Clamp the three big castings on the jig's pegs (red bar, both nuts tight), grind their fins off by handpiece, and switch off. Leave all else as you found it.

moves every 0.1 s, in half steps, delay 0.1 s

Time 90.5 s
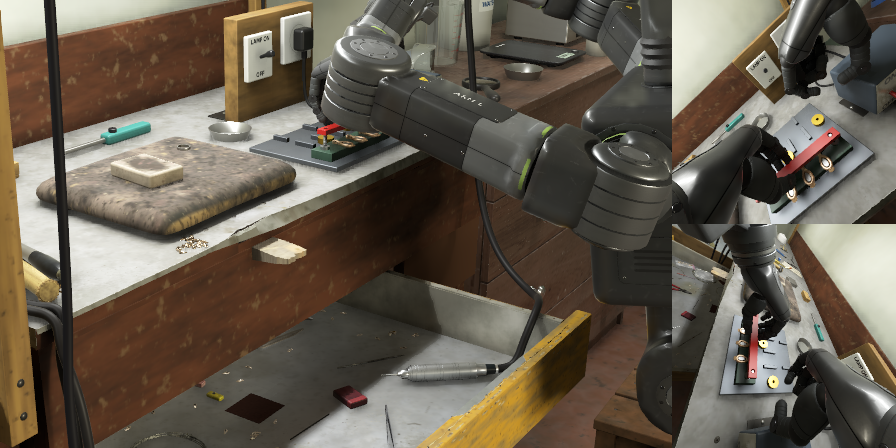C521 R521611710500600500410500457013t517527607i517567608m507544574r490540566l479539559e616581719 L509619677500600502575501434011t515466624i521439625m504441625r488443621l473443610e514581581

L500518496
L502516497m501503499r500502499
L502508497
hold
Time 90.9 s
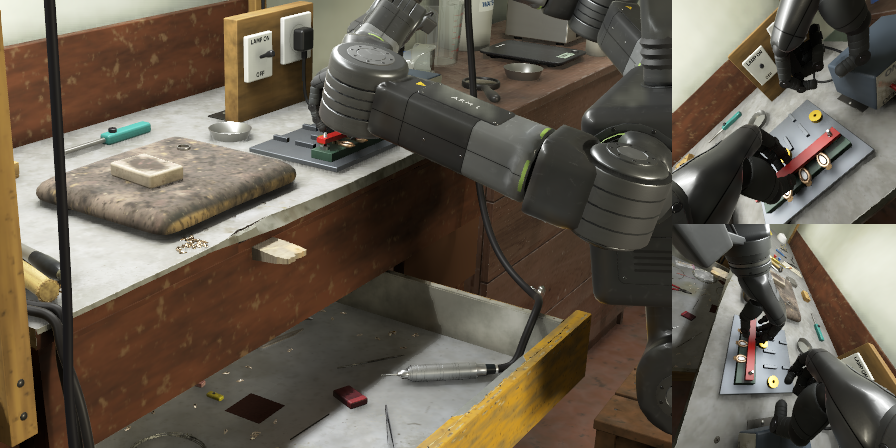C521 R521611710500600500410500457013t517527607i517567608m507544574r490540566l479539559e616581719 L509623677501600502575501434011t515466624i521439625m504441625r488443622l473443610e514583581

hold
Rt500497500i500503500 Lt499489497i500508498m500503499r500501499
Rt500496500i500504500 Lt500496499i500503499m500501500r500501500
Lt500501500i500499500m500499500r500499500
Rt500498500 Lt500501500i500499500m500499500r500499500l500498500
